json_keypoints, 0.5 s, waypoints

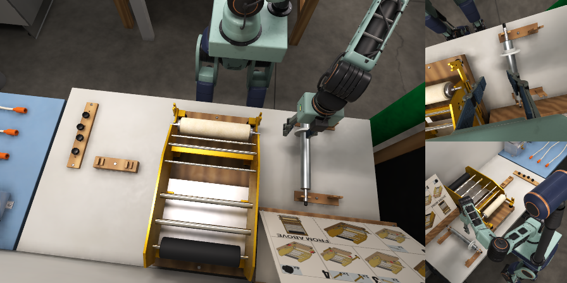R 391 204 155, 0 -1 -100, 1 100 -1, 60. Base. Camera 699 -42 871, -33 -2 -94, -10 100 1
{"arm": {"points": [391.1, 205.4, 275.2, 390.4, 164.2, 155.6, 391.2, 244.2, 154.8]}, "base": [0.0, 0.0, 0.000]}

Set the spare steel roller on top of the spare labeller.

{"arm": {"points": [422.9, 268.2, 258.1, 423.0, 228.0, 138.2, 423.7, 308.0, 138.1]}, "base": [0.1, 0.0, 0.000]}
